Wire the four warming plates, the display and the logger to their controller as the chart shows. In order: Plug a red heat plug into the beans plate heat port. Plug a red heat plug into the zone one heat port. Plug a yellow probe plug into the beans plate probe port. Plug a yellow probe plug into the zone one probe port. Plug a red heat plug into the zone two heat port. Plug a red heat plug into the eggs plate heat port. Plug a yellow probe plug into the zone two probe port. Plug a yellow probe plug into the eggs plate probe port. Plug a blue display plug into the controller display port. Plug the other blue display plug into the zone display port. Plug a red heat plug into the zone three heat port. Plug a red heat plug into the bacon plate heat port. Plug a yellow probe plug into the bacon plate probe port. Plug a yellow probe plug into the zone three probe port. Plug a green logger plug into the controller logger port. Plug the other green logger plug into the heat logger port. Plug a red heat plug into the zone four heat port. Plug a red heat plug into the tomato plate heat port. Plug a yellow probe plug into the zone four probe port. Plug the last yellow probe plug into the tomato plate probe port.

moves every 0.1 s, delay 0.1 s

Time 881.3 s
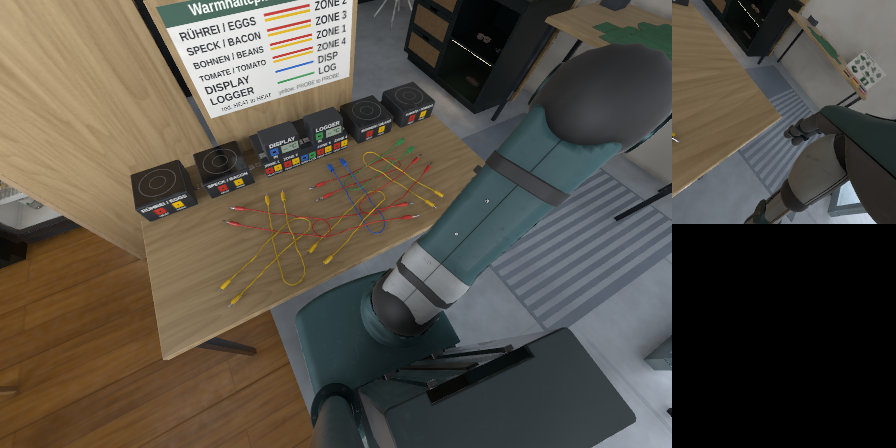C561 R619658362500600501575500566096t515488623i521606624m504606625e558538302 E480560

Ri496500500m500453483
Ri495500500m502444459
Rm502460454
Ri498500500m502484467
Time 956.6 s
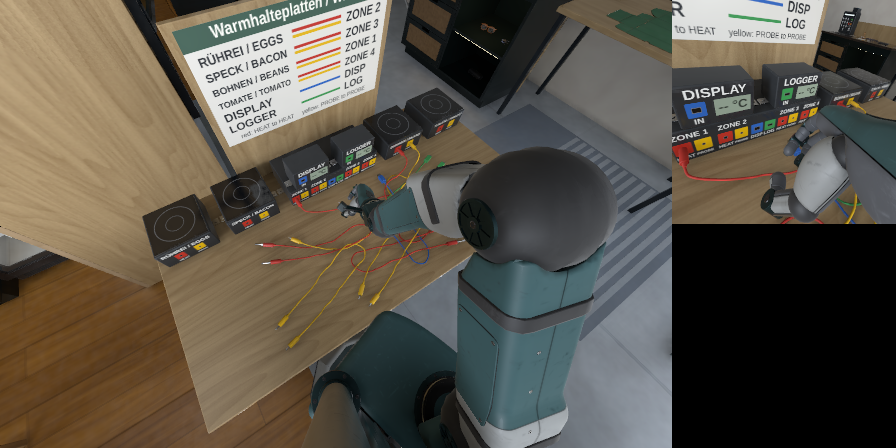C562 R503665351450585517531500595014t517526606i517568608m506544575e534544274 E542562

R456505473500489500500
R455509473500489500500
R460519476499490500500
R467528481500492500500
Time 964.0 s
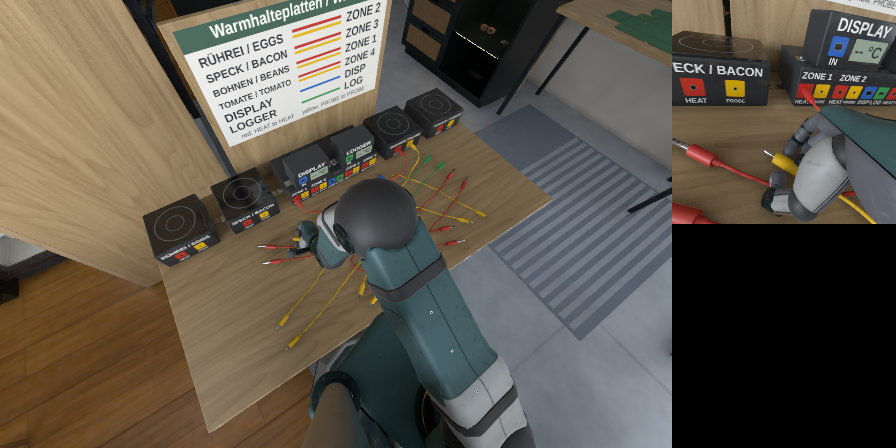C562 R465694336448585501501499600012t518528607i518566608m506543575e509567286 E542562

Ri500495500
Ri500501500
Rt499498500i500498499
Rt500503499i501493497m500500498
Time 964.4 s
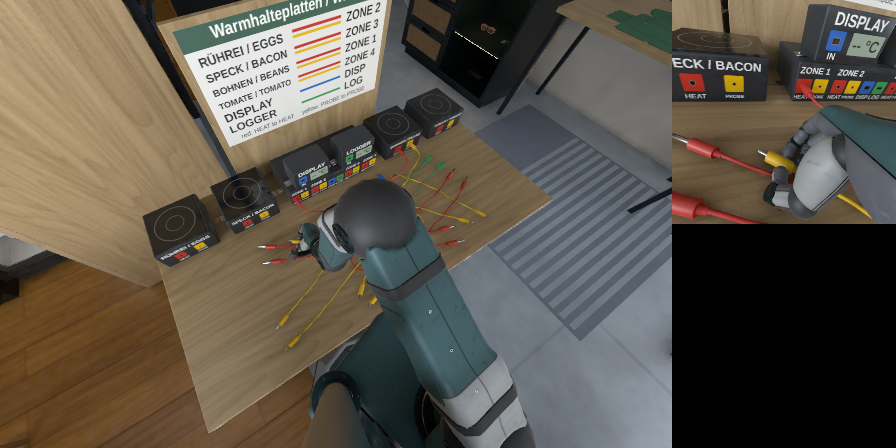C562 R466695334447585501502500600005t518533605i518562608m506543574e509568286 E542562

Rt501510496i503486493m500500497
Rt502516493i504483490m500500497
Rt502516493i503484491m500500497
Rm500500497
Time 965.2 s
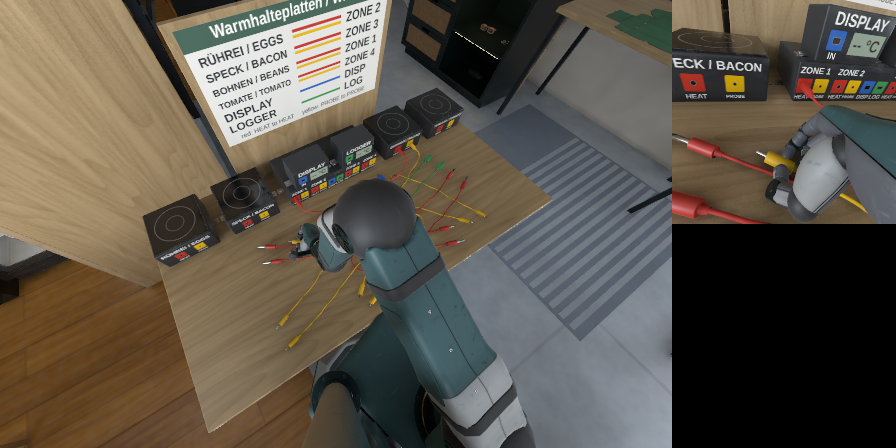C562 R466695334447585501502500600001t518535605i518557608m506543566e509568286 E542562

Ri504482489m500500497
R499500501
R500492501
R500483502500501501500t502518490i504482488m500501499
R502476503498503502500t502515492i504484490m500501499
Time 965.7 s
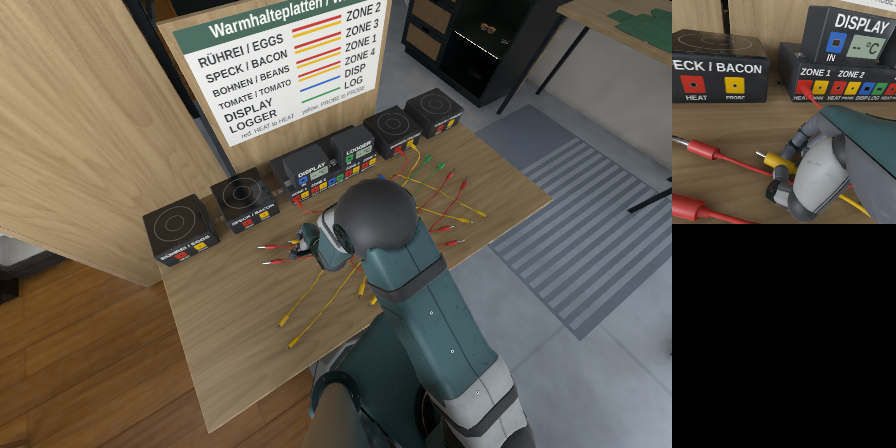C562 R466694334447585501502500600001t518535606i518557608m506543564e510566285 E542562

R505471506495507503500t501511495i502488493m500501498
R508466513490513505500t501508497i502491495m500501498
R512465519485518507500m500501499
R515471522483523509500t501510495i502489494
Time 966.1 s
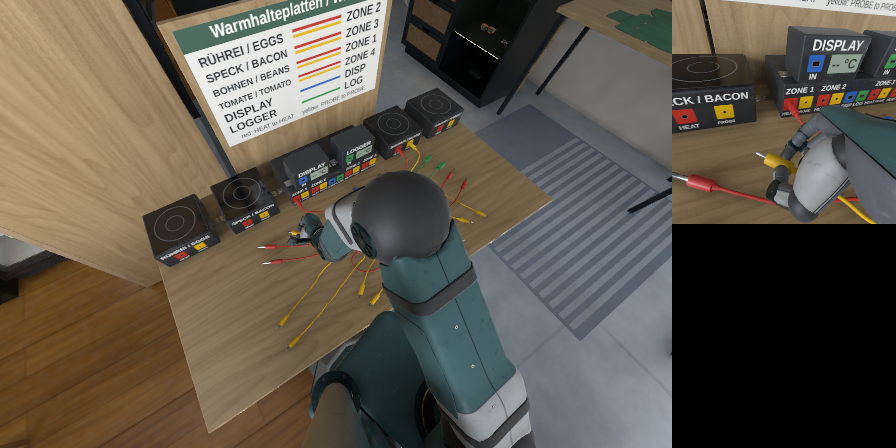C562 R468681337443582500513509599001t517534606i518557609m506545562e515556279 E542562

R516480524483526510500t502512493i502487492m500500501
R517490525483526509500t502514492i503486491
R516497525483526508500t503516492i503484490
R516501525484527508500t503518490i502483488
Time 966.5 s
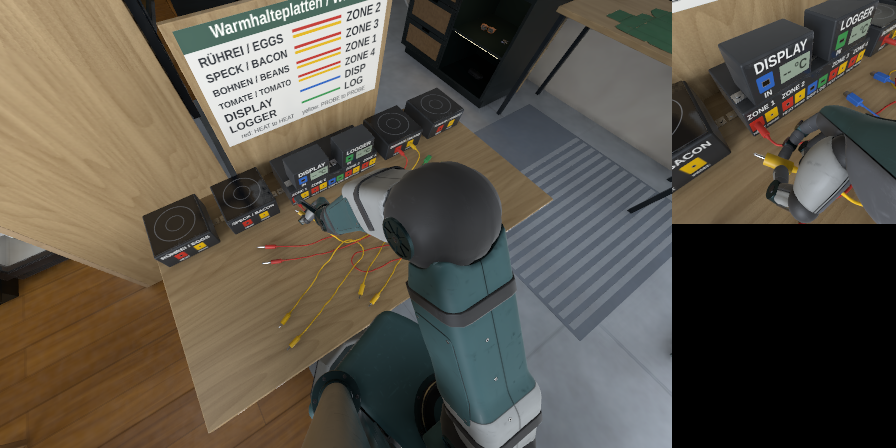C562 R474672349431572504548541578002t517534606i520557609m506545562e522551278 E542562

R514506524486525507500t503518489i503482487
R509515521490518505500i504482488
R504523518494512503500
R500527515497506501500
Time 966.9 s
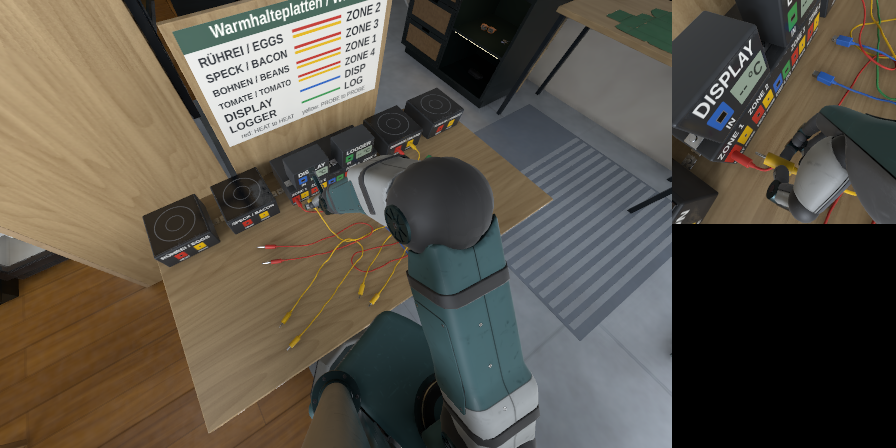C562 R478675358427567514563558552001t517535606i518557608m506545563e523555283 E542562

R498526511499502500500
R498521508t503517491i504484489
R498515505
R500507502t503513493i503487492m500500499
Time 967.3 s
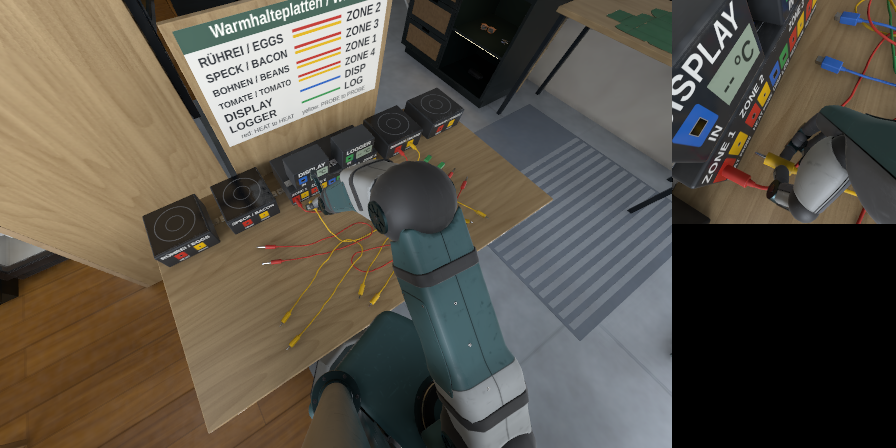C562 R477686363427567516565560546001t517535606i518557609m506545563e520566290 E542562

Rt502510495i502489494
hold
R500500500
R499500502499500500500
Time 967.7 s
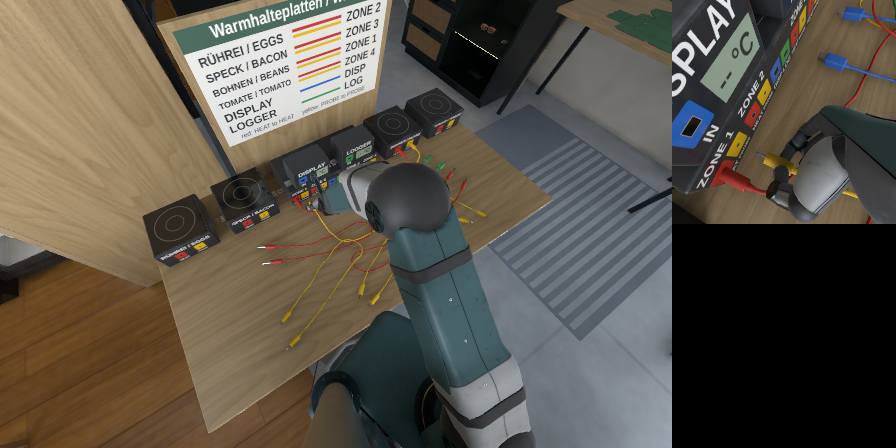C562 R477687364427567516565560547002t517534606i518557609m506545562e520566291 E542562

R497500505497500498500
R496500507495499497500
R496500507495499497500
R496499506496500498500
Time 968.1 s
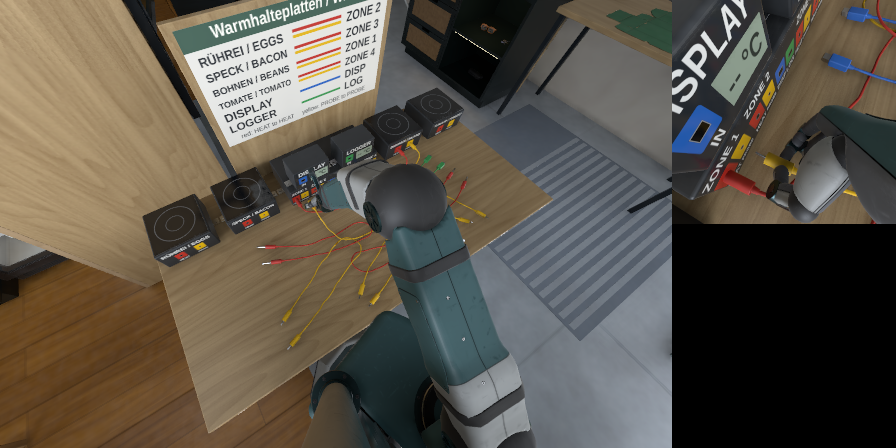C562 R476688365429569512566560544002t517534606i518557609m506545562e519568291 E542562

R498499503498500499500
hold
hold
R499500502
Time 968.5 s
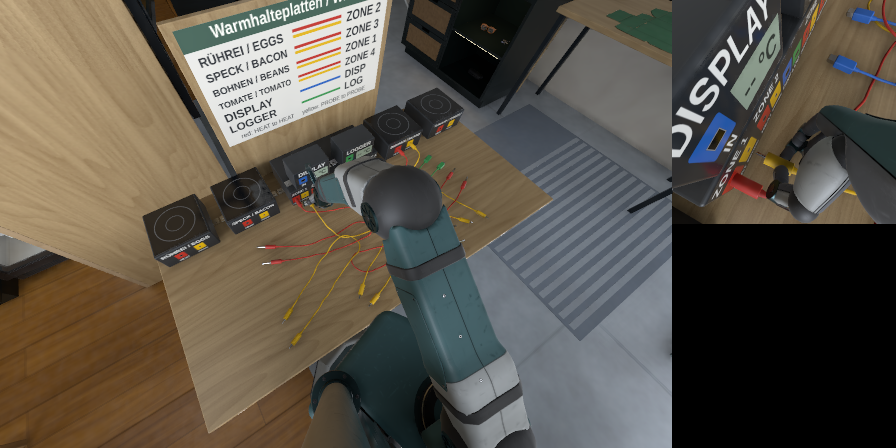C562 R475688367430571510567561542002t517534606i518557609m506545562e519569292 E542562

R498500505
R497500505
R497499505
hold
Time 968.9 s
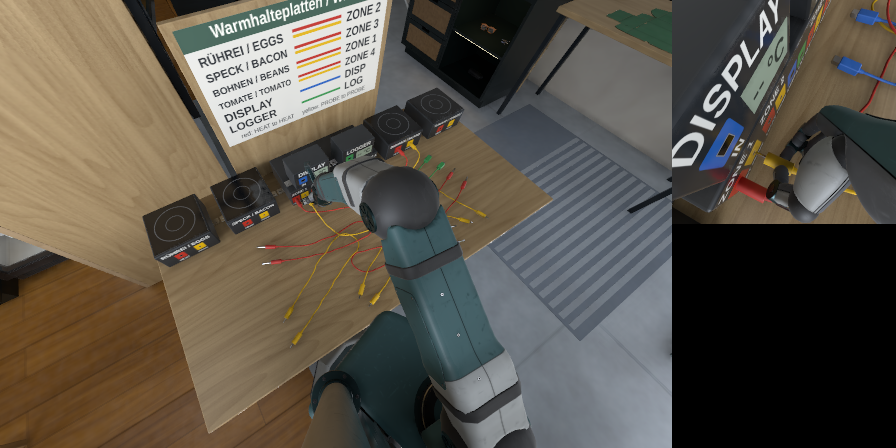C562 R474688369430571510567561542002t517534606i518557609m506545562e518570293 E542562

R500500501
hold
hold
R499499501499501500500t502511495i502488493m500500501
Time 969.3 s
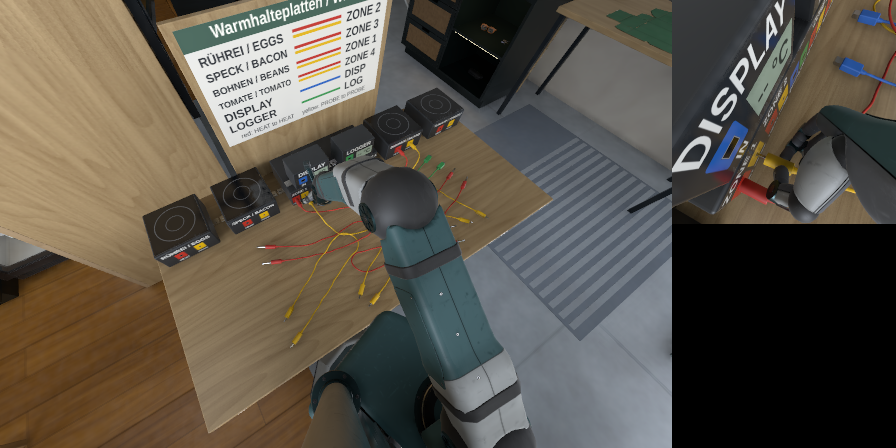C562 R474688369430571510567561542002t517534606i518557609m506545562e518571293 E542562

R497499503499502500500
R496499504499502501500t502512494
R496499504499502500500t503514493i503486491
R496499504t503515492i503484490
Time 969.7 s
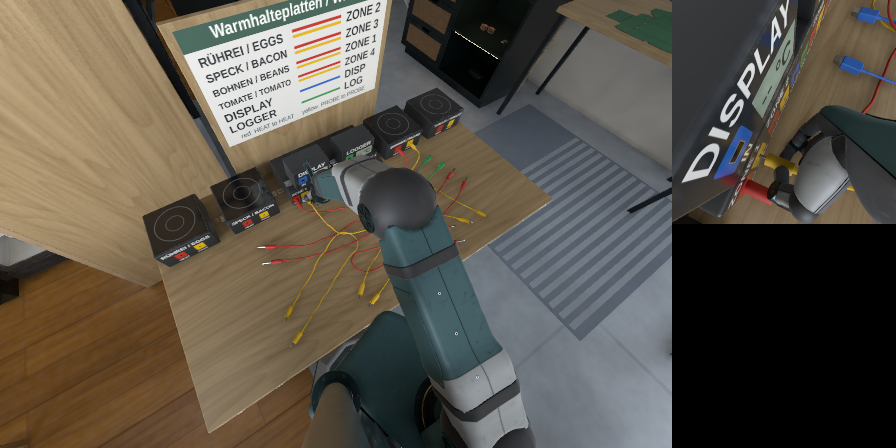C562 R473687370430571510568562539002t517535606i518557609m506545563e518572293 E542562

R496500504500500500500t503517491i504483489
R495499506t504519489i504481487
R495498507
R494498507
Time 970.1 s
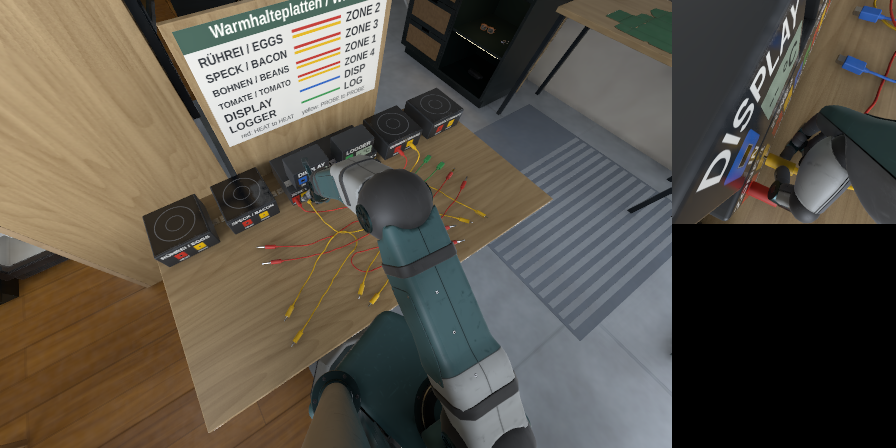C562 R472688371430571510568562539001t516535606i518557609m506545563e517573294 E542562

R494498508
R495499506
hold
hold
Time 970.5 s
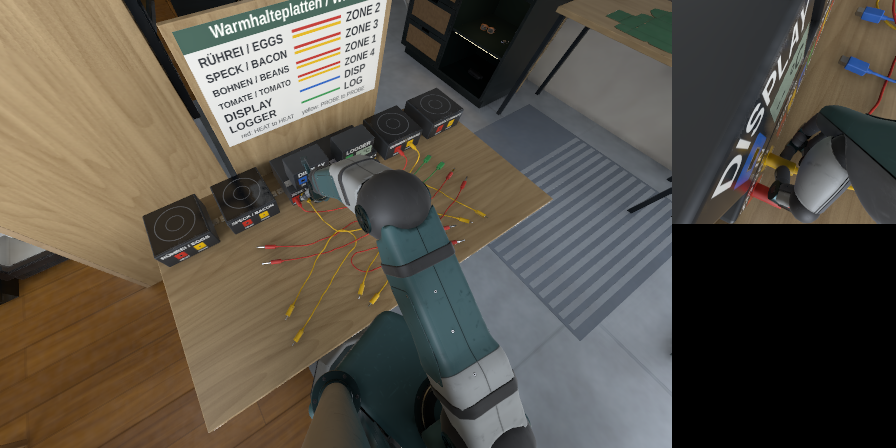C562 R471687372430571510568562539001t516535606i518557609m506545563e517574294 E542562

R497499503
R499499501t503514493i503485491
R499499500t501505498i501495498
Rt500499500i500501500
Rt499497500i499503500
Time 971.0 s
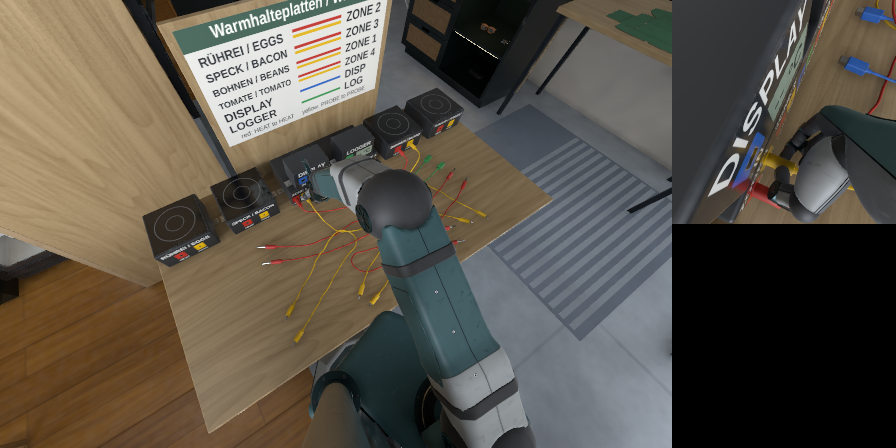C562 R472687372430570510568562539002t516535606i519558609m506545563e517573294 E542562

Rt499495500i499505499
Rt500492501i499509499m500499505
Rt501496501i499508499m500498507
Rt502498500i500504499m500499508
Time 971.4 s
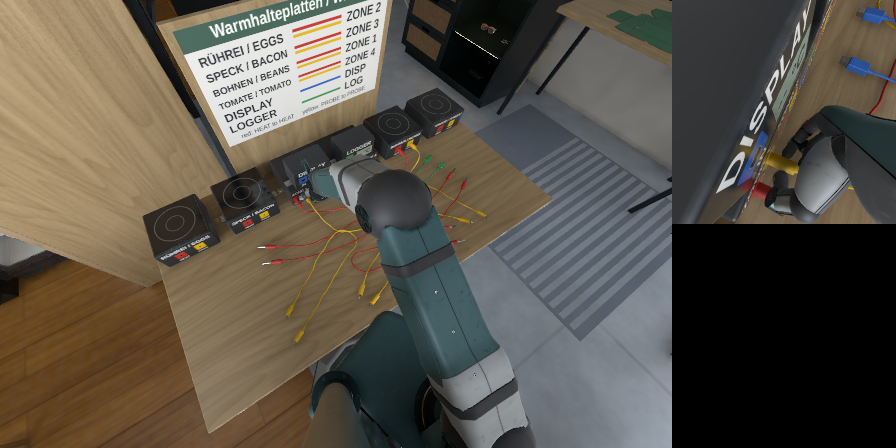C562 R471687372430570510568562539012t515528606i517565608m506544565e517573294 E542562

Ri500499500m500500506
Rm500500505
hold
hold
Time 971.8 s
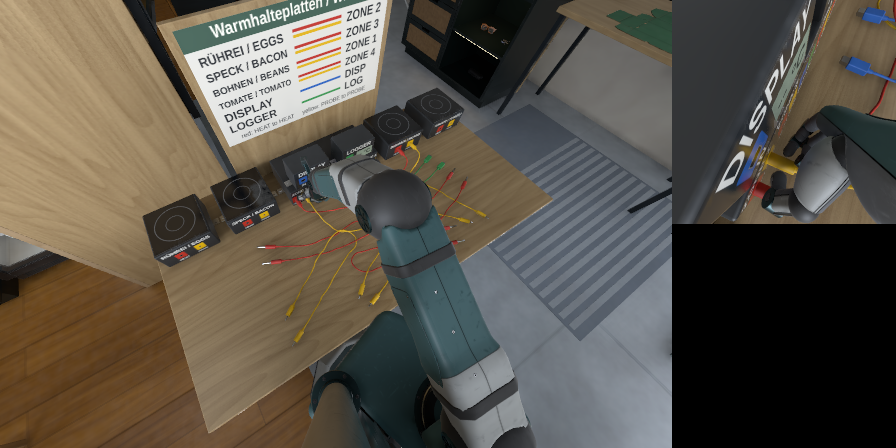C562 R471687372430570510568562539012t517527606i517566608m506543574e517573294 E542562

R506494499500501500500
R512487498500502500500i500501500
R515482496500502500500
R515479492
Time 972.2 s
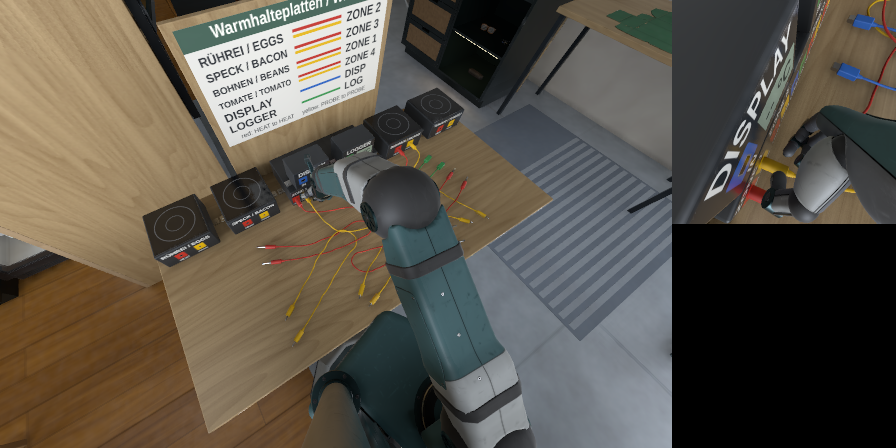C562 R475684371430570511569562538012t517527606i517566608m506543574e519570293 E542562

R513472485501499500500
R509466477503495499500
R499468467507486498500
R488475460512477496500
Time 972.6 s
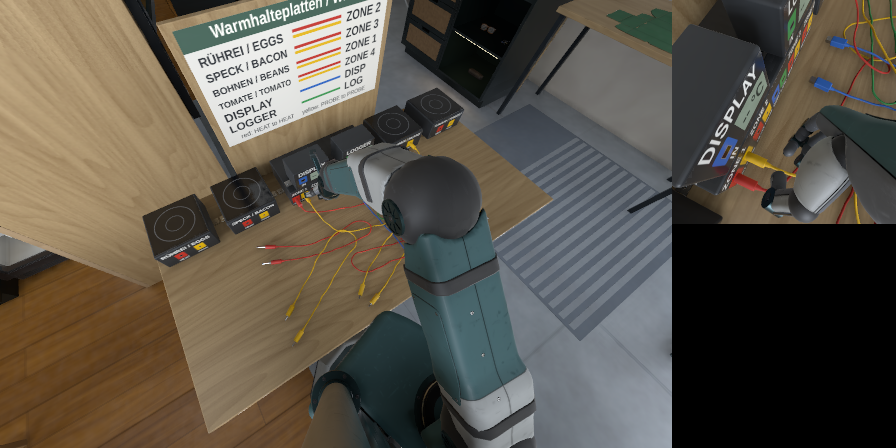C562 R479669361430571509565559548013t517528606i517567608m506543574e524554282 E542562

R483484458515472495500
R482490458516471495500
R481495457517472494500
R480499456517472494500
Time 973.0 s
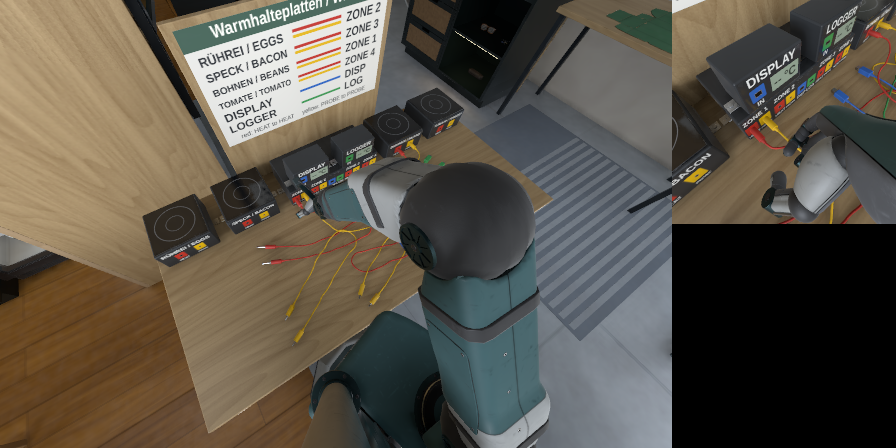C562 R472664342435576498540537584013t517528606i517567608m506543574e524546271 E542562

R479505456517473494500
R480512457518474494500
R482521461517476495500
R485529466514480495500
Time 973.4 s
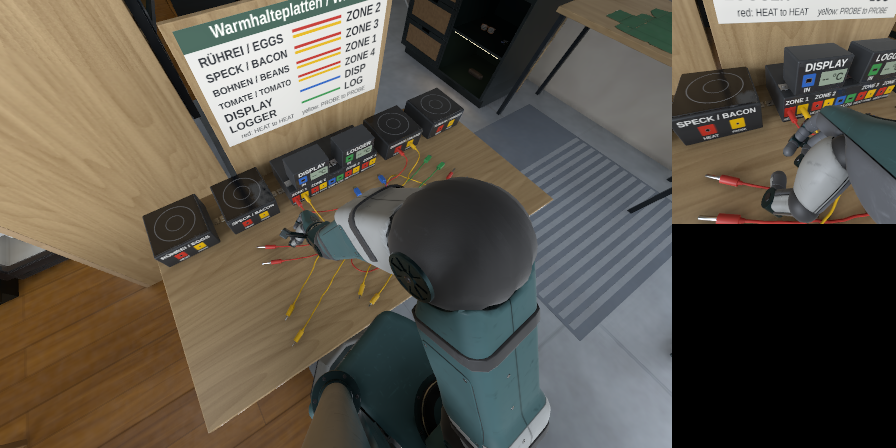C562 R466668326443582495509513599013t517528606i517567608m506543574e520545268 E542562

R489534477509487497500
R493535487505493499500
R496530494
R499521498
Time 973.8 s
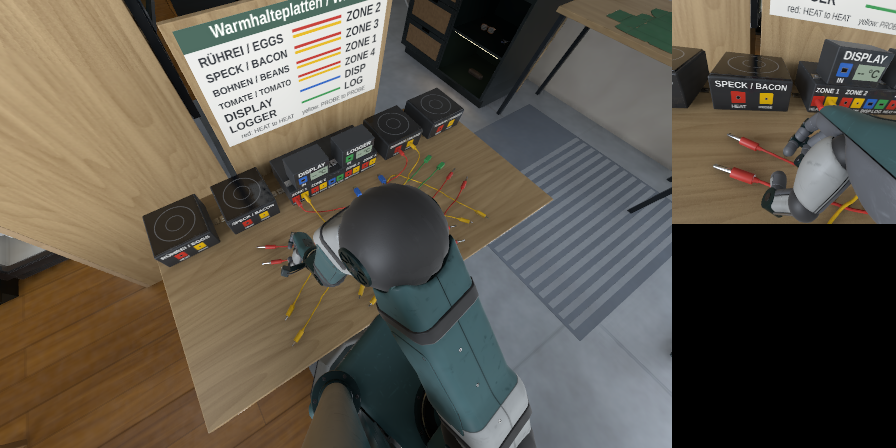C562 R462684318447585496492500600013t517528606i517567608m506543574e509556275 E542562

R500510499500500500500
hold
hold
R492502499500499500500
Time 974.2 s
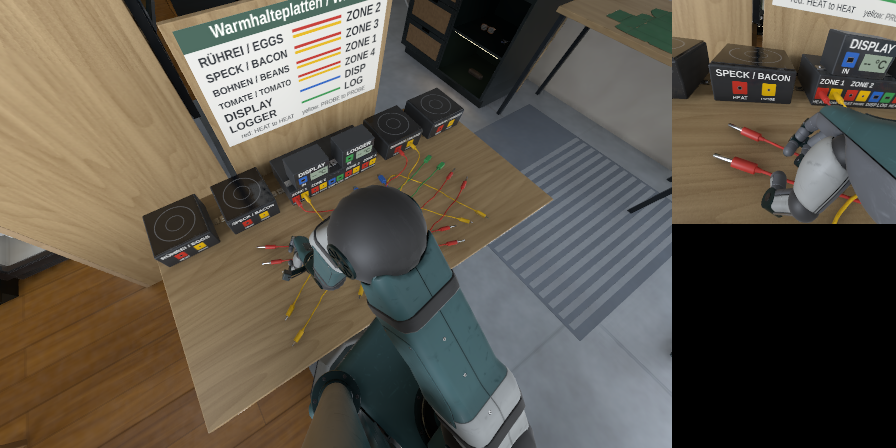C562 R462687318447585496492500600013t517528606i517567608m506543574e508558276 E542562

R484505498500497500500
R478507497500496500500
R476508497500496500500
R483512498500497500500
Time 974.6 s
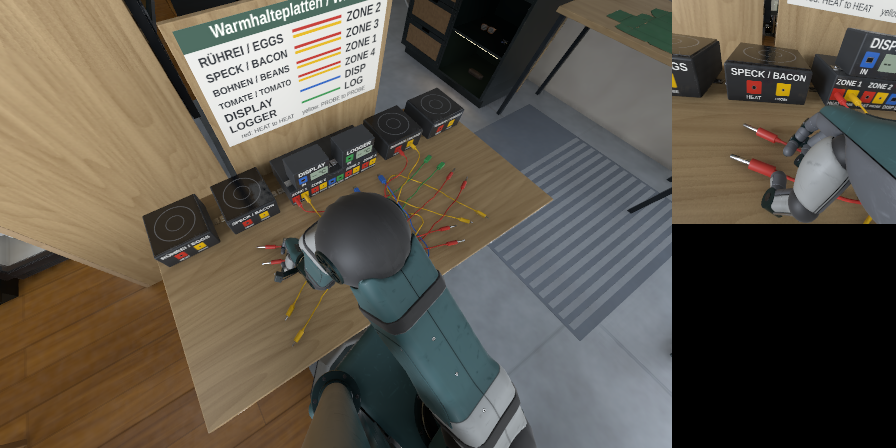C562 R455689317448585493487500599013t517528606i517567608m506543574e505561276 E542562

R490514499
R496514499
R499512499
R500507499
